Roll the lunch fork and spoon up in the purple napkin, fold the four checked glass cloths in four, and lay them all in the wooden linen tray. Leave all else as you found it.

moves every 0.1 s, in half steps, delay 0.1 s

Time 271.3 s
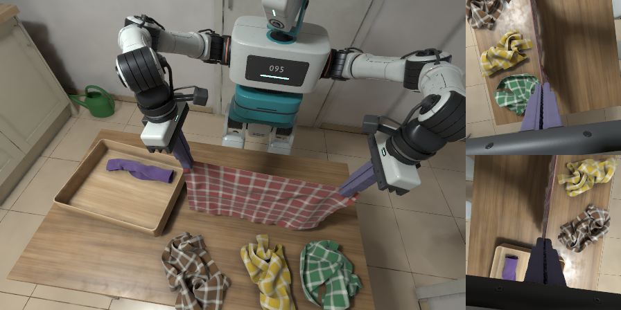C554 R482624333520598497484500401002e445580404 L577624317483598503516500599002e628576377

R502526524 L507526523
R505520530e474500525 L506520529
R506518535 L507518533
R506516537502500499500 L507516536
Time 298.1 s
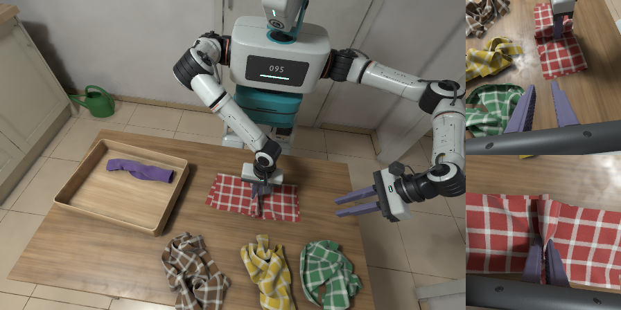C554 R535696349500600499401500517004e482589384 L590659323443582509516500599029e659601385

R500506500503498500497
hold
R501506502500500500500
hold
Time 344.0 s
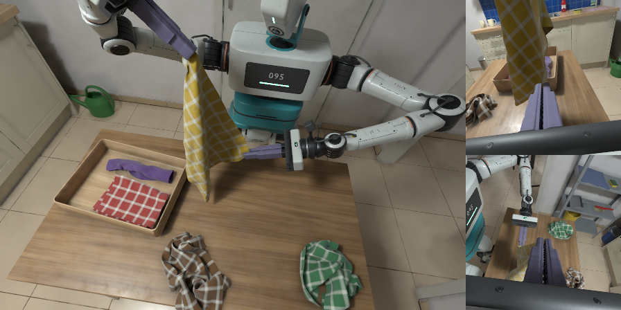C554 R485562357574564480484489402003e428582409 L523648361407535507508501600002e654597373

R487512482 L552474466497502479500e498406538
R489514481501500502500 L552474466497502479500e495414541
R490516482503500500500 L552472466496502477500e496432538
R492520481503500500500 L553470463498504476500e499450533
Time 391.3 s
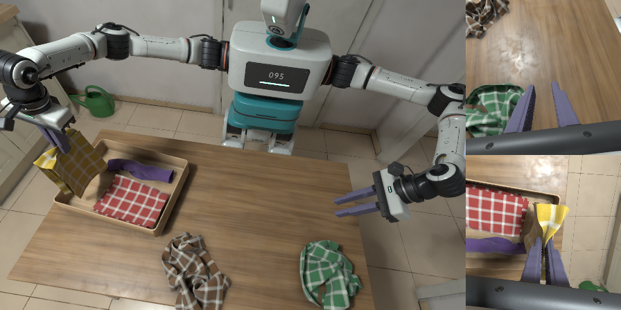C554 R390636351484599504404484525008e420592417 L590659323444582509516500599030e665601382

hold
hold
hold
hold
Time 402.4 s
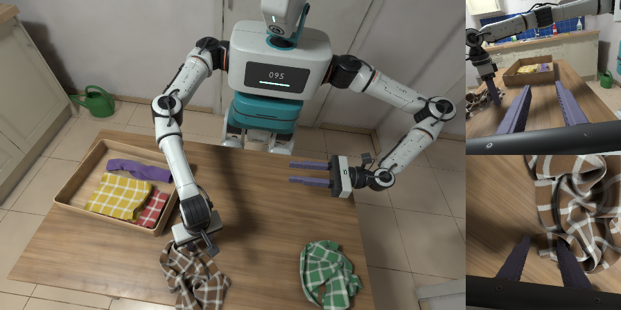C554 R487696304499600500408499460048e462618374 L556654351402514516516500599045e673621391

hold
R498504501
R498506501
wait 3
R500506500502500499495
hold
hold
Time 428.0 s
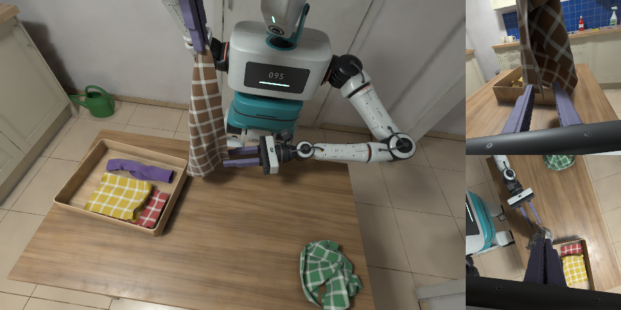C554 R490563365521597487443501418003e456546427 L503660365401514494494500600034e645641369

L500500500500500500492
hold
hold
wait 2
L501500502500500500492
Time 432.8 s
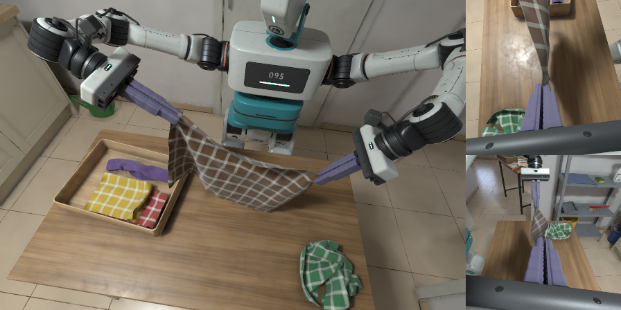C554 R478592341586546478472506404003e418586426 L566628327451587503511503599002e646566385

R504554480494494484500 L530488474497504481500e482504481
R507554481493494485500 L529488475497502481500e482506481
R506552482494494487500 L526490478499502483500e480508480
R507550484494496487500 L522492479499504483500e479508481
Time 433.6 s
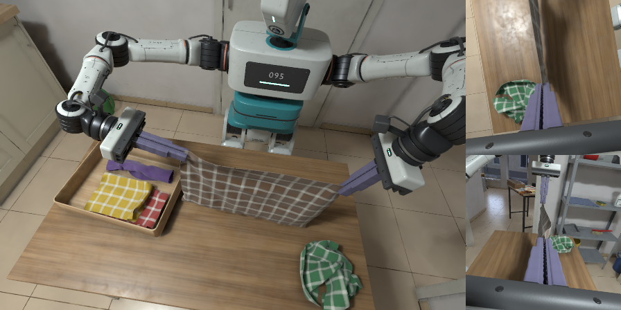C554 R482616333596523482481502402003e416601420 L578623317476597503516501599002e636568377

R508536488495496491500 L512494487498502488500
R509532489496498493500 L511496488499502490500
R505518493 L508496494
R500506497499500498500 L502498499500500497500
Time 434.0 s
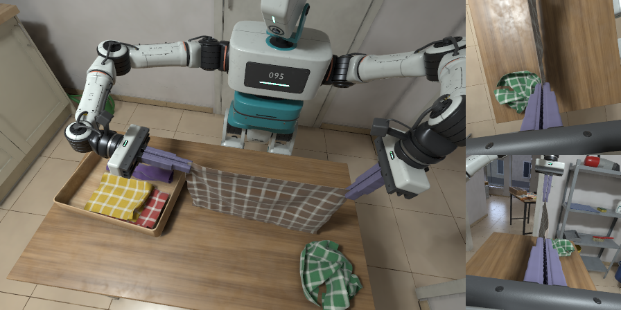C554 R483623331597517483483501402003e417605417 L580622315483598503517500599002e632567375

hold
R500500503 L500500500
hold
R500500500
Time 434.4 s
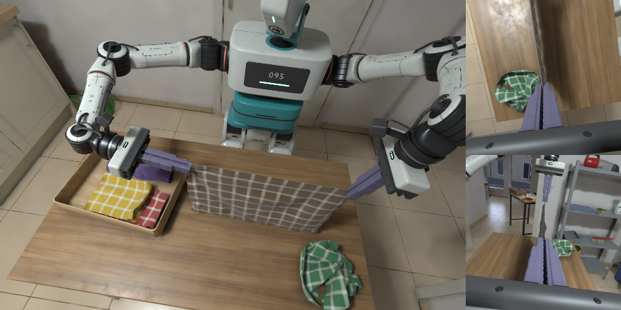C554 R483623331597517483483501402003e417605417 L581622315483599503517500599002e631567375

hold
hold
hold
hold
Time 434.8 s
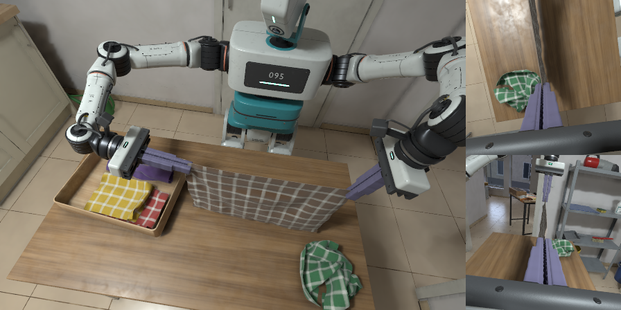C554 R483623331597517483483501402003e417605417 L581622315483599503517500599002e632567375

hold
hold
hold
hold
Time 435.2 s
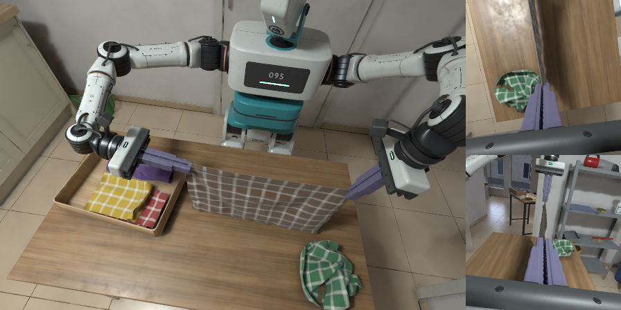C554 R483623331597517483483501402003e417605417 L581622315483599503517500599002e632567375

hold
hold
hold
hold
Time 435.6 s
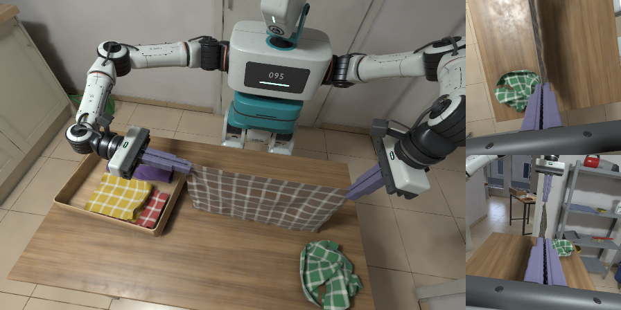C554 R483623331597517483483501401003e417605417 L581622315483599503517500599002e632567375

hold
hold
R500514506 L501514507e517510499
R500528513 L502528514e530518498
R503530519 L506528519
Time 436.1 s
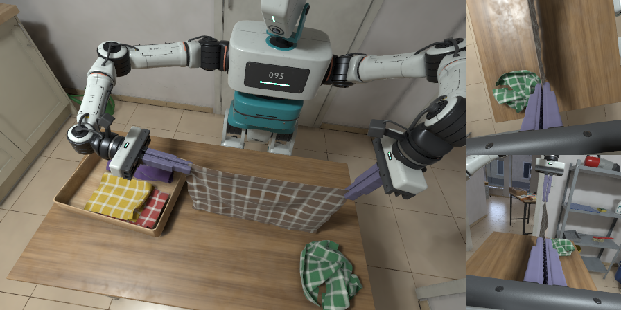C554 R483626332597517483483501402003e416606418 L581625316483599503517500599002e635569375

R502524524 L505522525
R503518529500498500500 L505518530
R505516530 L506516532
R506514535503498500500 L507514533503500500500
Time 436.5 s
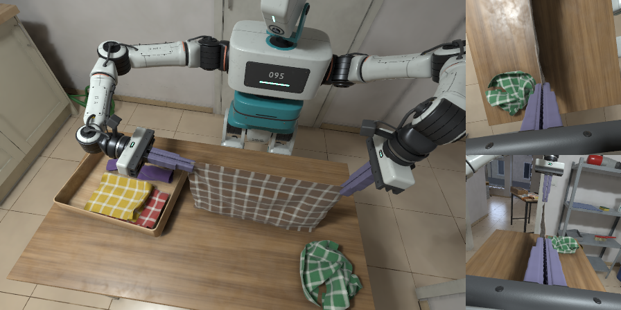C554 R484631338597517483483501401003e414608423 L582630322483599503517500599002e641570378

R506514537504500502500 L507512536
R506514535504500502500 L506514537506500500500
R506514535505498503500 L506514537507500499500
R506516535505498503500 L507516536507500499500
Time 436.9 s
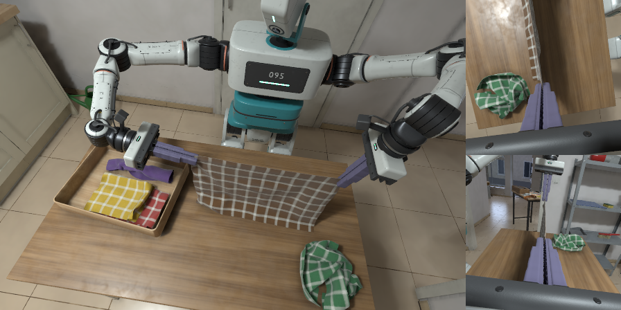C554 R485634346597519484483504401003e412609430 L583633330483598506516497599002e646570381

R506516535505500503500 L509518535506500498500e516500513
R506518535507500505500 L507520533504502499500e512500511
R504520533508498506500 L506522532506502500500e515506508
R506522532508498506500 L505522530507500499500e521518503
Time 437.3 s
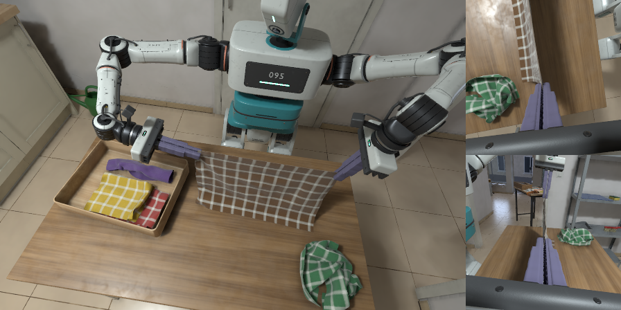C554 R487638353596523485483508402003e411611436 L584637338484598510517493598002e650571383

R506524532505498506500 L506524532507500499500e520524496
R506524532505498506500 L506524532507500499500e518520500
R506524532508498506500 L505524530
R503524531508498506500 L505522530504500499500
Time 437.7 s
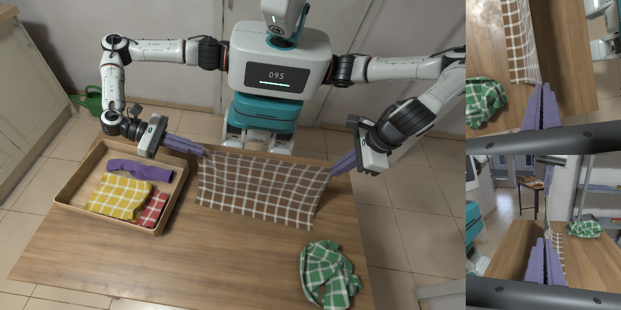C554 R488643359595528487483511402003e410611440 L586642344484598514517489598002e653575383

R503522531506498508500 L506522532506500498500
R506524532506498508500 L506524532507500499500
R506524532506498508500 L506524532507500499500
R506524532508498506500 L506524529
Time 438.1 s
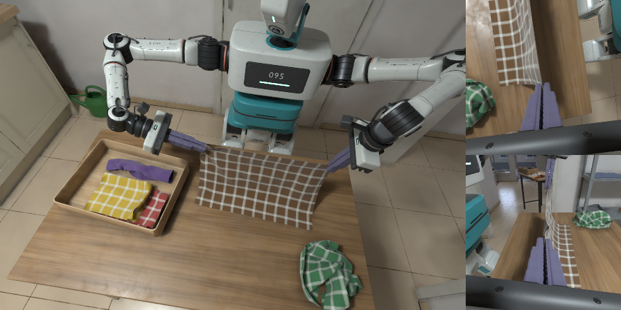C554 R489648367594534490484516403003e410613446 L587648352485597518516484597002e657578385

R505524530505498506500 L506526529506500500500
R505526530506498508500 L506526529507502499500
R506528529506498508500 L506526529509502498500e510524494
R505528527505498509500 L505526527509500498500
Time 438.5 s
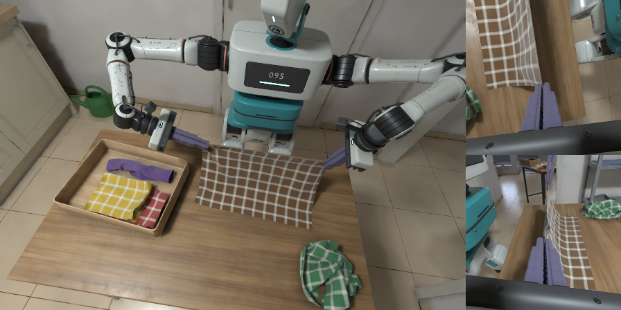C554 R490654374592539492484519403003e410615451 L588654358486596523517480596002e659581385

R503528529505498509500 L505528527507500499500
R503528529505496509500 L505528527507500499500
R505528527505496509500 L505528527507500499500
R506528529506498510500 L504528526507500499500
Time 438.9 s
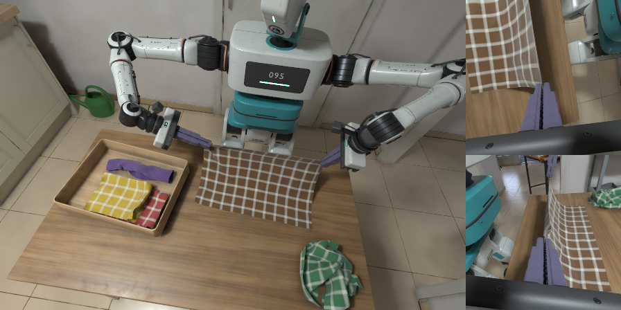C554 R491661380589545496484522404003e410616453 L589660364487595528517474595002e661585385

R505528530508498509500 L505528527509500498500
R503528529506498508500 L506526529509500498500
R505528527505496509500 L505526527507500499500e510528497
R505528527505496509500 L505528527507500499500
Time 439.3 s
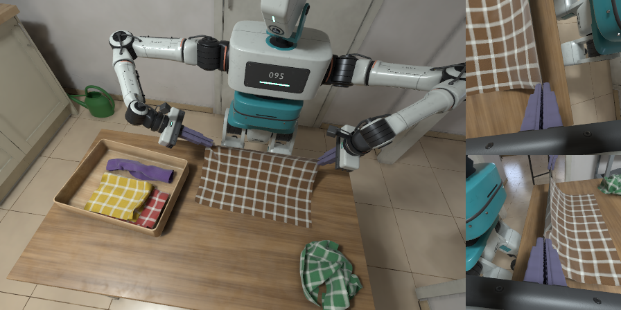C554 R493667387586551499484525404003e410616456 L590666370488593533516469594002e663589384

R504526526505498509500 L505526525506500498500
R501516517 L503516516504500499500
hold
hold
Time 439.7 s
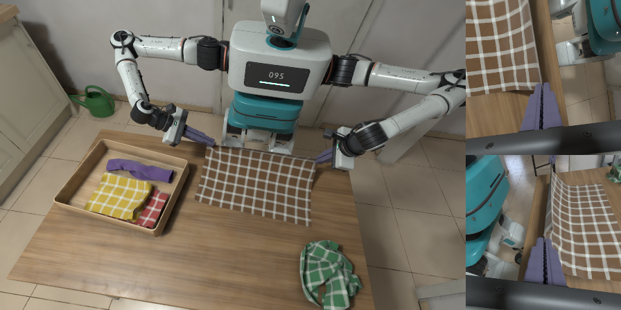C554 R493670390584555501484526405003e410617458 L591670374488592536516466593002e663591384

hold
hold
hold
R498500486501500502500 L497496481
R498498470503498503500 L494494465502500499500
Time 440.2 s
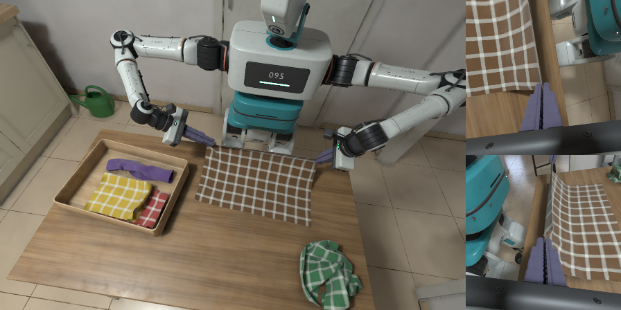C554 R493670389584555501484526405003e410616456 L590669372488592536516466593002e663591383

R496496464501498504500 L492494460504500499500
R494494465 L492496460
R496494467500500503500 L493496461502500499500
R496496467e499484464 L493496461502500499500e487496488
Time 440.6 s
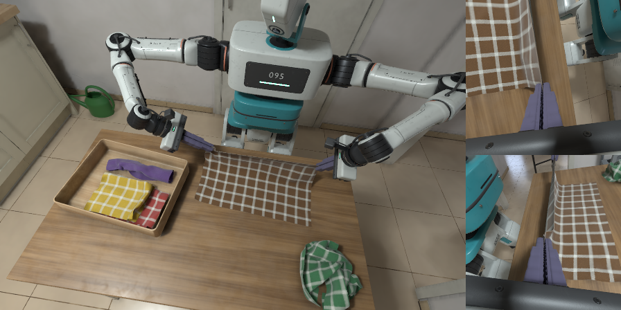C554 R492669381582557503484527405003e410614448 L589668364489592539515463592002e657591378

R494498465500500503500 L492498460e475496480
R494498465500500503500 L492502460503500500500e473498478
R494504468501500504500 L493506461504500499500
R493506467 L495508460
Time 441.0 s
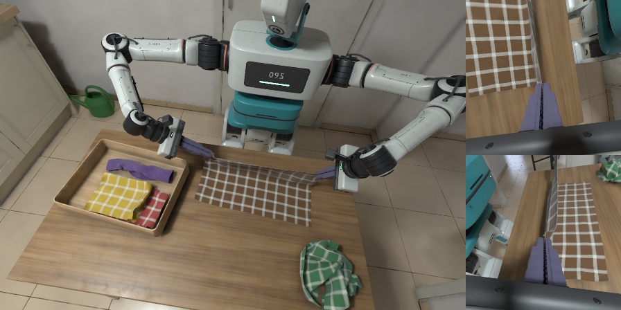C554 R491669374581559503484527405003e410611440 L587669355489591541515461591002e652590373

R494508468 L493510461502500499500
R494512468500500503500 L494512463503500500500
R495514470 L493514464503500500500
R495516470501500502500 L493518464502500499500
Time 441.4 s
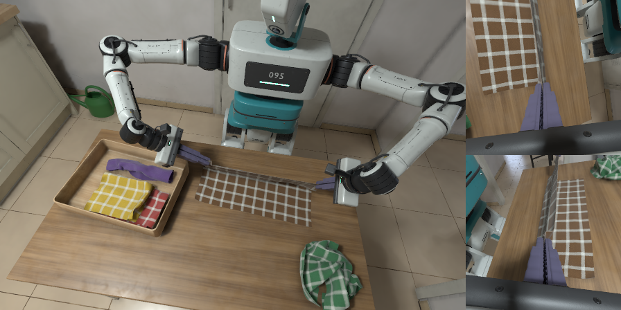C554 R490672367580560503484526405003e411610432 L586671346489590543515459590002e646593368

R494520471500500503500 L494520465502500499500
R495522473500500503500 L496522467503500500500
R496522474500500503500 L495524470503500500500
R495524475 L495526470502500499500
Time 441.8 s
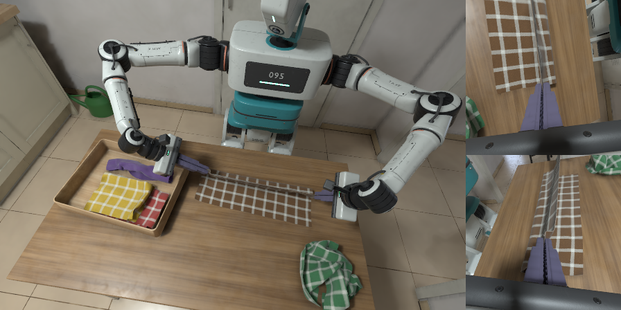C554 R489676361579561504484526405003e413610425 L585676339490589545515457589002e639597363

R495526478500500503500 L494528471503500497500
R496528480501498504500 L495530473
R496528480 L496532474503500500500
R496530480500500503500 L496534477503500500500
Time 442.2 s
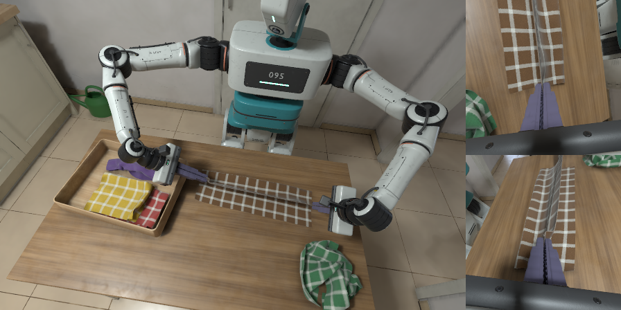C554 R488682356578563505485527405003e415611419 L584683333490588547515454588002e632603359

R496530483500500503500 L496534480504500499500
R497530484501500504500 L496534480504500499500
R497532484501500504500 L496536480504500499500
R498530486 L499534483503500497500
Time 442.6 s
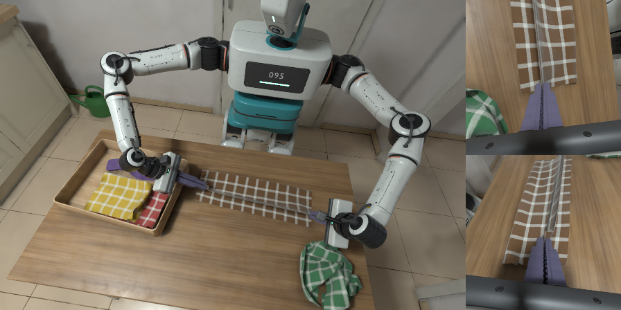C554 R488688353576564505484527405003e417612415 L583689329490586550515451586002e627608357

R498518491500500503500 L499520490502500499500
hold
hold
hold
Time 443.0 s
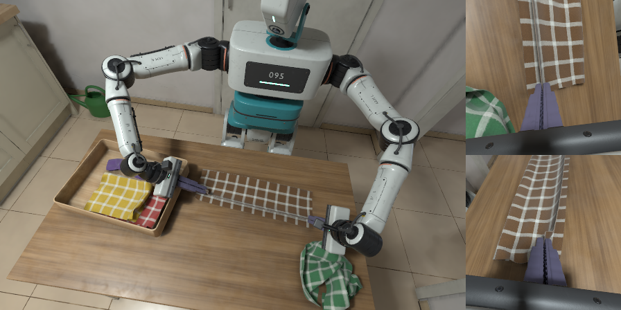C554 R487691351575566505484526405003e418614412 L582693327491585551515450585002e622612356

hold
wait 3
R500500500502500499510 L500500500500500500510
hold
hold
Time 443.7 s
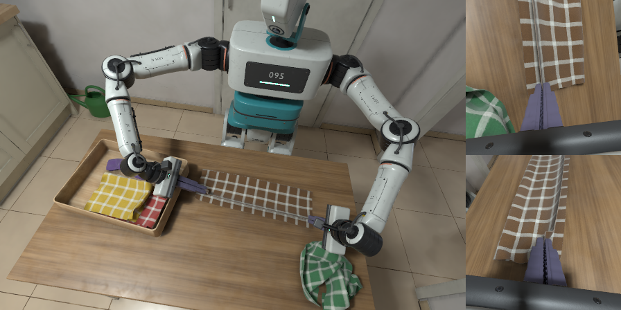C554 R487692351576565505484527405003e418614412 L582693327491585551515450586002e622612356

hold
hold
hold
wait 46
R494498500e502492499 L499496496497500500500e502500499
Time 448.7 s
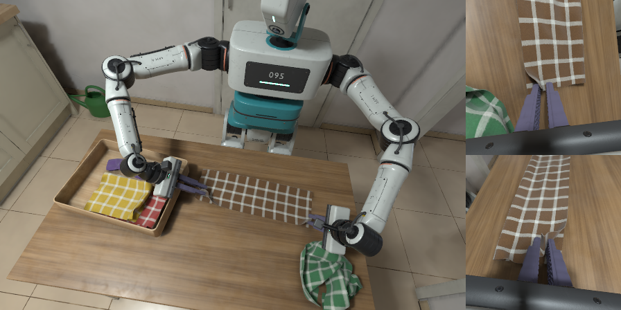C554 R487691351576565506484527405013e418614412 L582693327491585551515450586012e622612356

R487490498 L499488490493500501500e504478502
R482482497 L498480486488500502500e511468504
R479480497 L497478484487500503500
R480480496 L498480486487500503500
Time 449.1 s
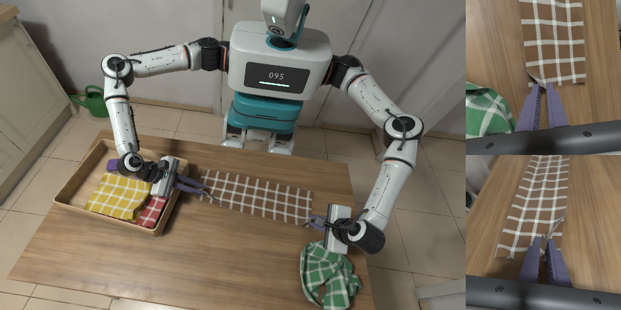C554 R484689351576565505484527405013e418612413 L582690325490588546515456588012e625607356

R479480494 L498480486486500502500
R487480498497496505504 L498478488487500503500
R507476499490488513500 L499482493492498506500
R521474500488482520509 L503484495494498508503
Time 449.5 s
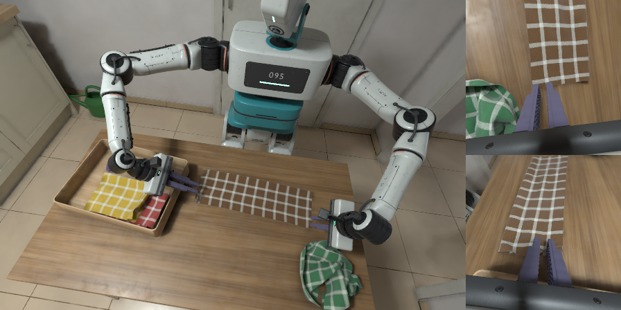C554 R481684350574567506485524404013e418609414 L582685322488592537516465592012e629603358

R526474499487480522500 L505486496495498507500
R524474501487480522505 L505484496497498508504
R524474501487482522500 L503484497495498510500
R526476499487482522504 L503486497494498508500
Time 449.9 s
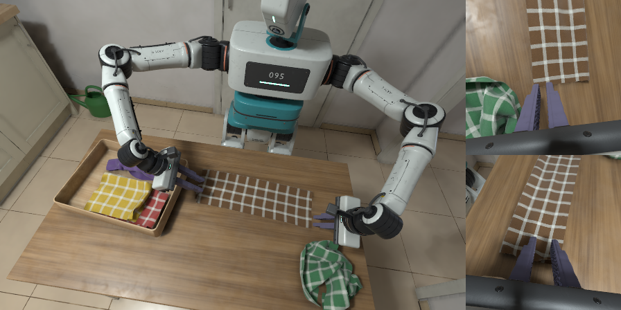C554 R487678350560579508497513401027e420602411 L583682321482593533516470594016e635601360

R528482499487480519500 L504486499495498507500
R530486501487476516500 L503484497497498508500
R531490502489474512500 L503484497495498510500
R533494501492472509504e528478468 L504486499495498510504
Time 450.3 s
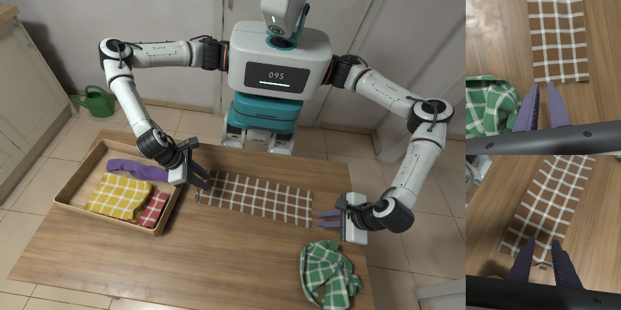C554 R493675350547588509512503401031e424596406 L583679320476593529517475595016e640600363

R535498501492470509500 L504486499495498507500
R537500500491470508500 L503484497495498507505
R535502501491470508500 L504482499495498510500
R535502501491472508504 L506484500495498510500
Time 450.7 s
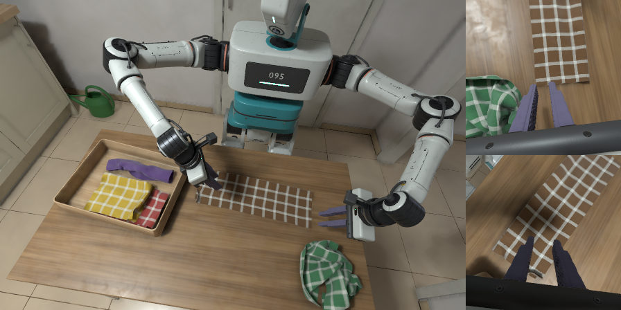C554 R501674350539591512534498406035e431593398 L584675320470592525517480596021e646599366

R537502503491472508500 L507486502497498508500
R537502503491470508500 L505484503497500508500
R535502501489470509500 L505484503495500510500
R534502500489472509504 L504484502495500510503
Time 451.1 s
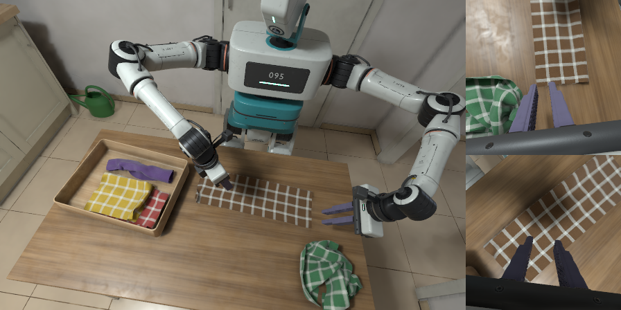C554 R509675351530595514555495417039e439591392 L585672321463590521517484597021e651599370

R536502499491472508500 L505484503497500508500
R536502499492472509500e543484474 L505484503497498508505
R536502499492472509500e545482475 L505484503495498510500
R537502500491472508504 L507482502495500510500
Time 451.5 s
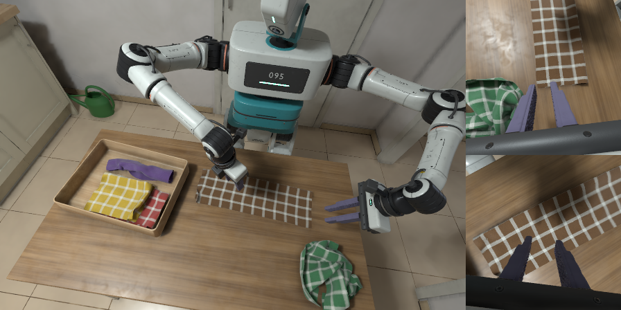C554 R517675350520597512572494431043e448588386 L587668321457589517517489598026e656599373

R537502500491470508500 L505482503497500508500
R536502499489470509500 L505484503497500508500
R536500499489472509500 L507484502497498508500
R536500499491472508504 L505484503495498510503
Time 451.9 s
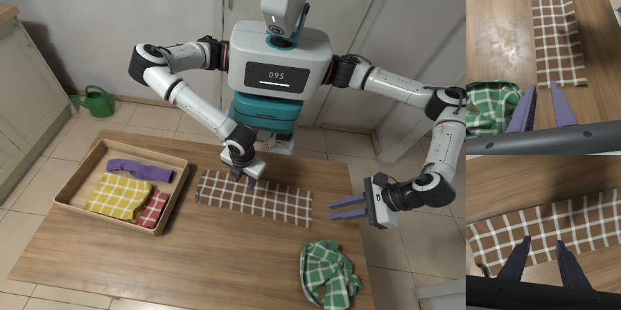C554 R525676350511599509586495450047e458586382 L588664322451586514517494598026e660600377

R536502499491472508500 L505482503495500510500
R536502499491470508500 L505482503497500508504
R536500499491470508500 L505484503495500507500
R530500498492478506500 L504488502495500507500
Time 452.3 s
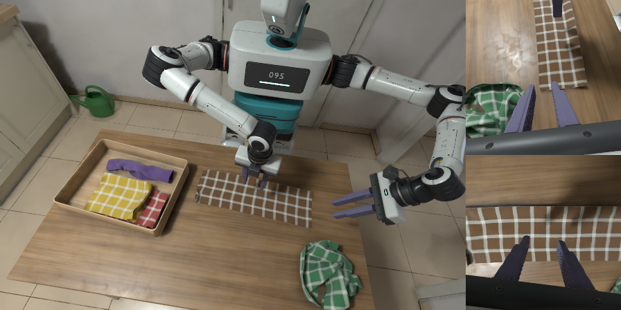C554 R533676350503600503596498471051e467585378 L589661323445583511517498599030e664601381

R516500500495490504500
L500498500
hold
hold
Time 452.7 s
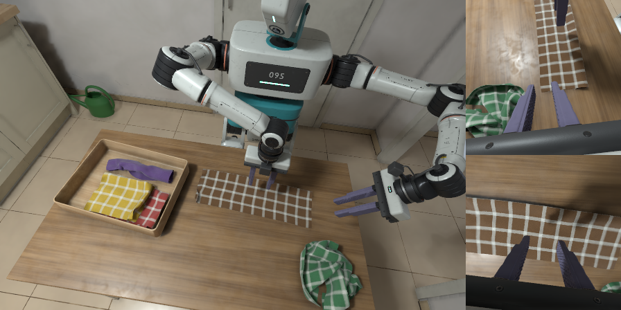C554 R536676350500600501598500478051e470584378 L590659323444582510517500599030e665601382

hold
hold
R497518500500498500500e504502499
R496538498 Le498492501
R496544498
